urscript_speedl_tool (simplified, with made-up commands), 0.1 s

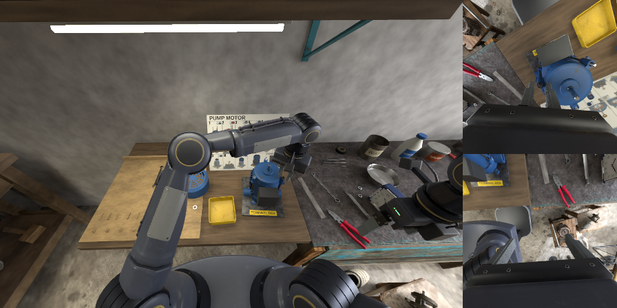R 372 404 133, 0 100 0, 100 0 3, 104. L 200 498 359, 0 100 0, -85 0 53, 21. Base. Camera 1576, 0 73 69, 100 0 0

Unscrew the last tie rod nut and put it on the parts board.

right: speedl(in_tool([0.000, 0.004, 0.001, 0.00, 0.00, 0.00]), a=5)
right: rq_move(14)
left: speedl(in_tool([0.001, 0.003, 0.008, 0.00, 0.00, 0.00]), a=5)
left: rq_move(255)
set_base([0.000, 0.000, 0.00])
